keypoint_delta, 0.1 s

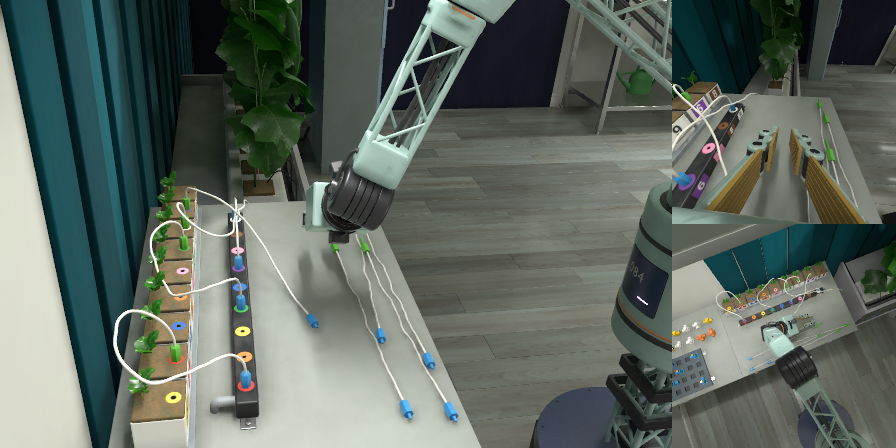R -9 663 1191, -20 58 79, 98 12 16, 24. Base. Camera 1583, 2 49 87, 100 -4 0

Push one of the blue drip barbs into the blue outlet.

R501478504511522485510534468
